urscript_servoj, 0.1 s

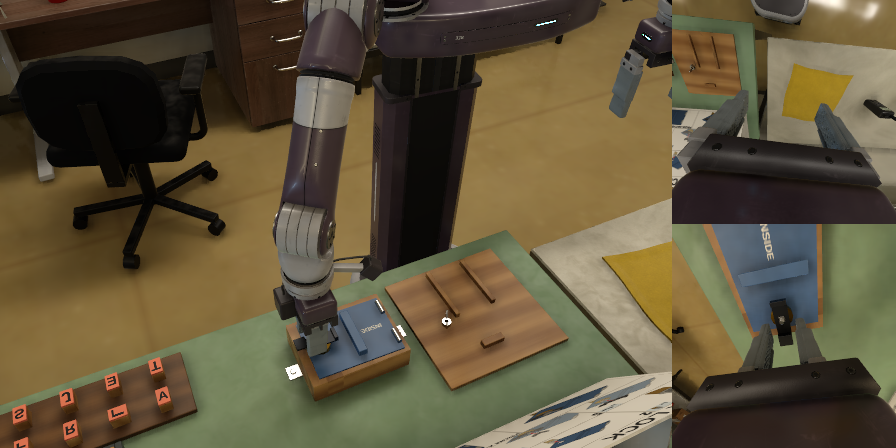R joints 33 73 15 53 -1 39 53, 488 -469 81, -1 -1 -100, 100 8 -1, 34. L joints -16 22 8 112 0 38 17, 411 85 324, 0 0 -100, 0 100 0, 94. Torso joints 891. Base. Camera 1000 -579 818, -69 20 -70, 30 95 -2
servoj([0.5759, 1.2662, 0.2596, 0.9328, -0.0153, 0.6844, 0.9242]) # right
rq_move(164) # right
servoj([-0.2871, 0.3894, 0.1354, 1.9560, -0.0016, 0.6611, 0.2884]) # left
rq_move(0) # left
set_torso([0.891])
set_base([0.000, 0.000, 0.0000])

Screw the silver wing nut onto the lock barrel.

servoj([0.5722, 1.2005, 0.2741, 0.9816, -0.0148, 0.6883, 0.9189]) # right
